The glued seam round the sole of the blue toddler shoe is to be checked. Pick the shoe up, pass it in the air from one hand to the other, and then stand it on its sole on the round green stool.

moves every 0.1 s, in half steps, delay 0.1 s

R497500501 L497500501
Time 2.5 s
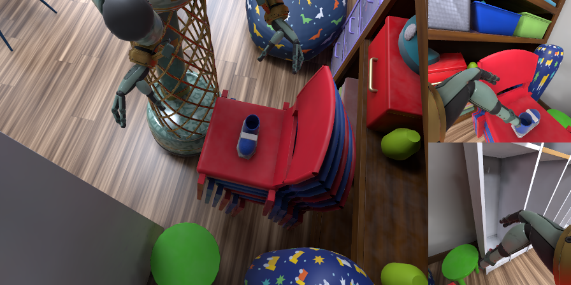C567 R458641328527574439412492452081t513490603i518589604m503590605e468573333 L544649372467561428409500542080t513510603i518411604m503411605e567581407

L492510499503498499500
L481526495505496498500
L469546490512494496500
L460566482517492494500
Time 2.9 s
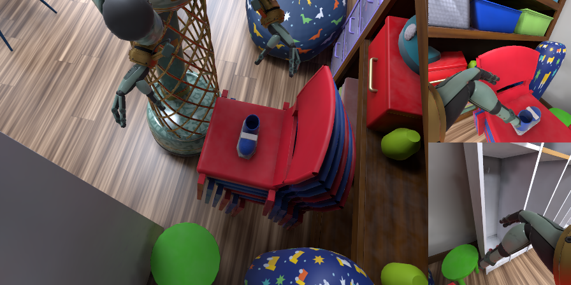C567 R458641328527574439412492452081t513490603i518589604m503590605e468573333 L541655371470565430408499539080t513510603i518411604m503411605e564587404

L460578476521490491500
L464580471523488490500
L474572468524488492500
L485560468522488494500
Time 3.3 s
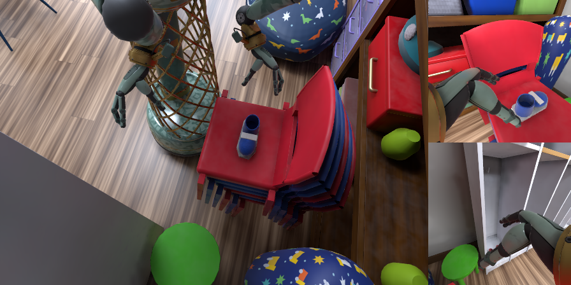C567 R457641328527574439412492452081t513490603i518589604m503590605e468573333 L534672364480577440405499531080t513510603i518411604m503411605e554600396

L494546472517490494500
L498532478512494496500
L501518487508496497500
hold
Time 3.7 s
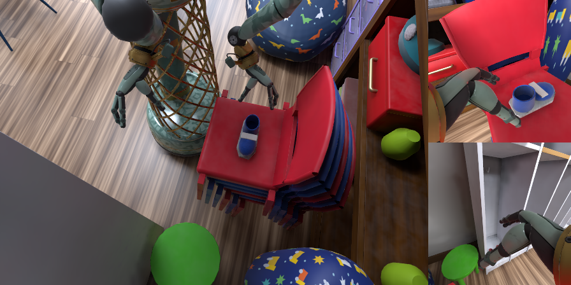C567 R457641328527574439412492452081t513490603i518589604m503590605e468573333 L533680360486583446403500525080t513510603i518411604m503411605e549603393

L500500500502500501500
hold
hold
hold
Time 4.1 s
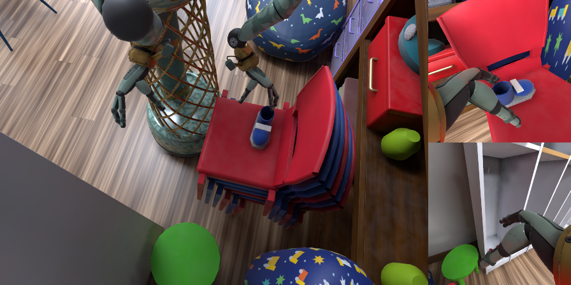C567 R457641328527574439412492452081t513490603i518589604m503590605e468573333 L533680359486584447403499525080t513510603i518411604m503411605e548603393

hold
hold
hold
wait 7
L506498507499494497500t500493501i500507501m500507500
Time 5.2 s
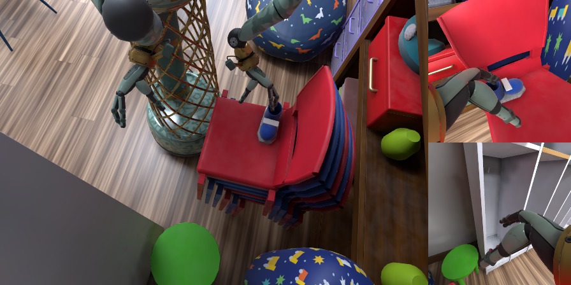C567 R457641328527574439412492452081t513490603i518589604m503590605e468573333 L533680359486584447403499525080t513510603i518411604m503411605e548602393

L514496514500486496500t500496501i500504501m500501500
L522494521498480493500t500484503i500510502m500507500
L529496524499474491500t500495500i500505500
L532500521499472491500
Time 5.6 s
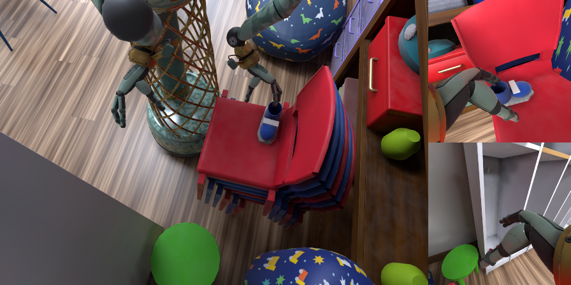C567 R457641328527574439412492452081t513490603i518589604m503590605e468573333 L537679362495584445401503514070t513500606i518419606m503416605e549603394

L535506516499472491500t500501500i500499500
L533522504498476493500t500485500i500509501m500507500
L530538490498480495500t500496500i500502500m500502500
L518542481500488496500t500490500i500507500m500503500
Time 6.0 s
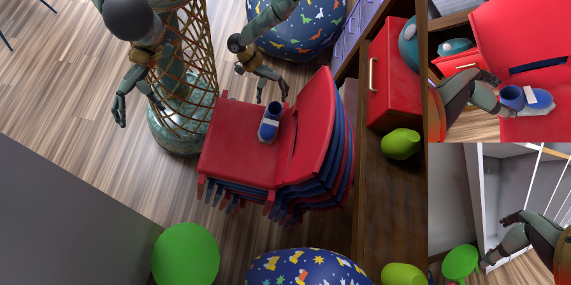C567 R457641328527574439412492452081t513490603i518589604m503590605e468573333 L546683364511583445401509494057t513493606i518425607m503422605e548606396

L509540478t500509499i500495499m500498500
L504532480i500495499
L503520486
hold
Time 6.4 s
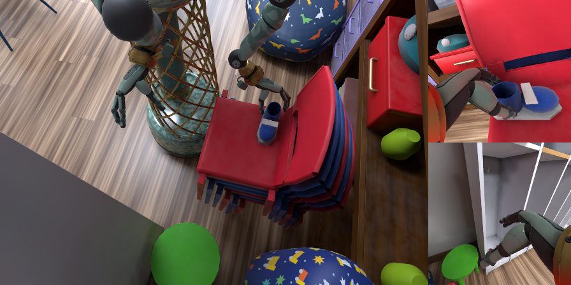C567 R457641328527574439412492452081t513490603i518589604m503590605e468573333 L548691360514583446401511490064t513498605i518422606m504421605e541612396

hold
L499500502
hold
hold
Lt500496500i500505500m500504500
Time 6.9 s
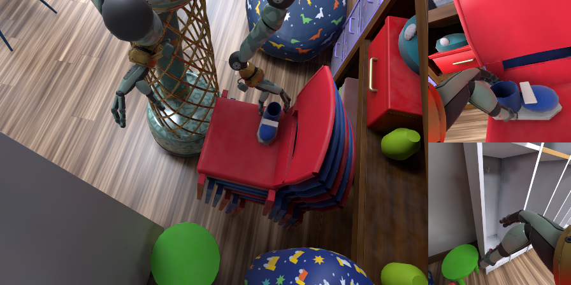C567 R457641328527574439412492452081t513490603i518589604m503590605e468573333 L548691359514583446401511490067t513500605i518421605m504421605e540612396

Lm500505500
Lt500496500i500505500m500505500
Lt500496500i500505500m500505500
Lt500496500i500505500m500505500
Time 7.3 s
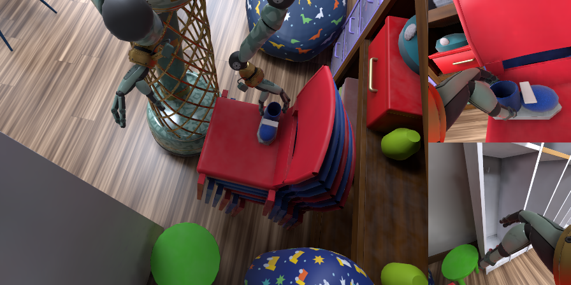C567 R457641328527574439412492452081t513490603i518589604m503590605e468573333 L548691359514583446401511490058t513496605i518426605m504426605e540612396

Lt500496500i500505500m500505500
Lt500501500i500505500m500499500
Li500505500m500499500
Lt500499500i500501500m500501500
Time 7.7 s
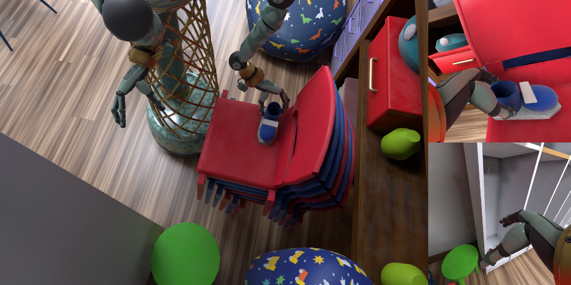C567 R457641328527574439412492452081t513490603i518589604m503590605e468573333 L548691359514583446401511491054t513496605i518432605m504428605e540612396

Lt500486499i500506499m500505499
Lt501473497i500513498m500509499
Lt502466494i499519496m500511498
R499502502 L499496502t502469494
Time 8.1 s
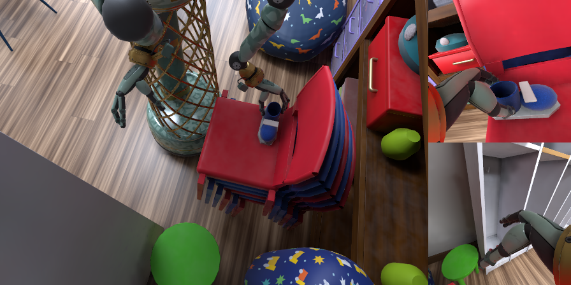C567 R457641328527574439412492452081t513490603i518589604m503590605e468573333 L548691359514583446401510491048t513492605i518434605m504430605e540612396

R504506500500492500500 L500486500t502468492i499522495m500513497
R510510497502484501500 L498472499i500522495m500514497
R515514495504476501500 L487456495500508500500t502469492
R519518495504468501500 L477444489500516500500m501512498
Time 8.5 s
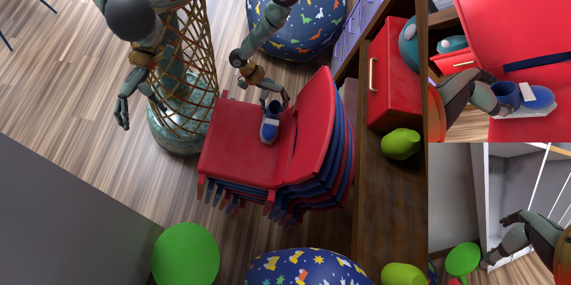C567 R459642327532575442417493445081t513490603i518589604m503590605e469573334 L548687359513583446401510491043t513490605i518436605m503433605e542610395

R521520495504464501500 L464446483498524499500
R519518497506466500500 L451454477498532499500
R517516496506466500500 L448466473500536500500
R515516495504464501500 L448472473500536500500
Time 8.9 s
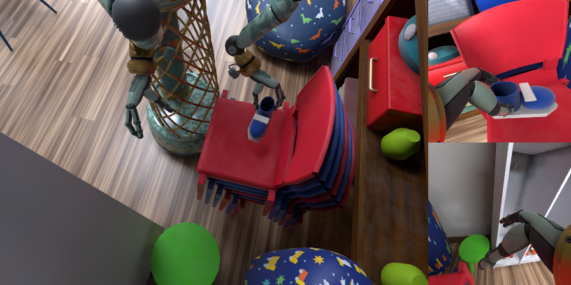C567 R464647326545577455434495425081t513490603i518589604m503590605e471575335 L539676355502583444401510512043t513490605i518437605m504433605e546603391

R514514497504464501500 L450476474500536500500
R513512499506466502500 L450480474499536502500
R511510500506466502500 L452484475497536501500
R509508499504466501500 L452484475498536499500
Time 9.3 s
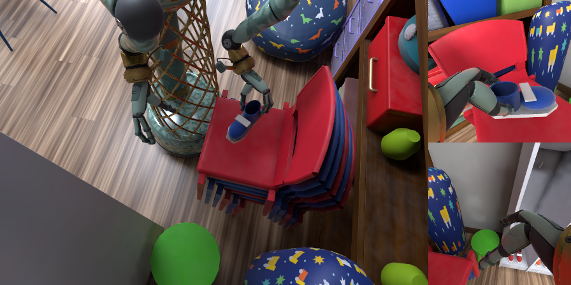C567 R468650326553580471457497410081t513490603i518589604m503590605e472575336 L527671348486583446408510538043t513490605i518437605m504433605e545598386

R509506499504466501500 L450484474500536500500e492484486
R508506501504466501500e492496493 L450486474500534500500
R506504502504466500500e484494485 L451488472499534502500
R503504503506464500500 L451488472499536502500
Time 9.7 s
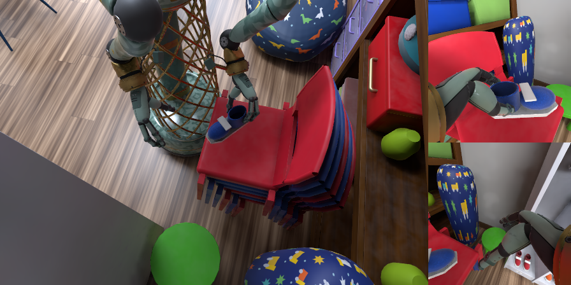C567 R470651326559581491485500401081t513490603i518589604m503590605e470575335 L514668342471583452424510564043t513490605i518437605m504433605e542593382

R502502505506464502500 L450488474500536500500
R502500505504466501500 L452490475500536500500
R500498506504470501500 L456490476500532500500
R500498506504476501500 L462492481499526502500
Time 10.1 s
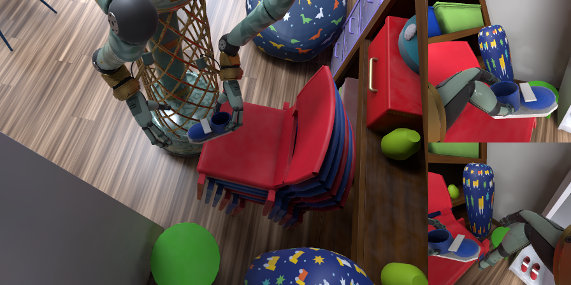C567 R471652328557581510511504401081t513490603i518589604m503590605e470575334 L503666336460583462443510582043t513490605i518437605m504433605e539589379

R500498504502482501500 L471494486499520502500
R500498504500486500500 L482494491498512499500
R500498504500492500500 L491496496498506499500
hold
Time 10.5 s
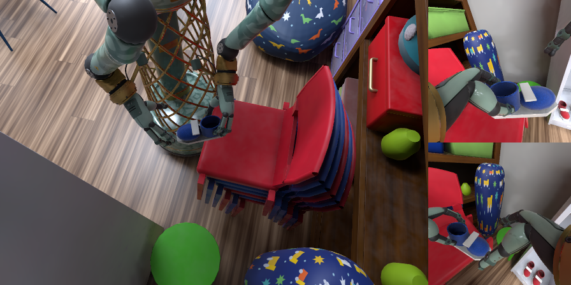C567 R471651328556581517522505402081t513490603i518589604m503590605e470575334 L499665333456583466452510587043t513490605i518437605m504433605e537588377

hold
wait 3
R500500504
hold
hold
